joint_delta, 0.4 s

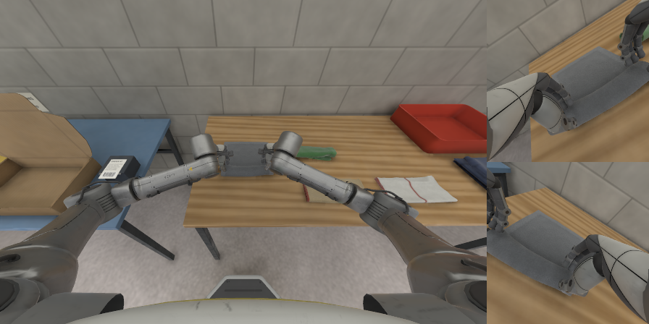R joints 37 35 -50 111 25 -81 66, 627 -103 67, -7 13 -99, 100 4 -7, 26, tips 15 30 134, 25 72 135, 6 72 135, -11 72 132. L joints 41 37 -57 113 26 -79 73, 618 86 66, -7 -13 -99, -100 5 7, 26, tips 15 -29 134, 25 -72 135, 6 -72 135, -11 -72 131. Torso joints 749. Base. Head 0 49. Camera 134 0 644, 66 0 -75, 0 -100 0

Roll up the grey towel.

R486502497512470510509501t500500500i500500500m500500500 L487501495511467505509501t500500500i500499500m500499500 B500500500
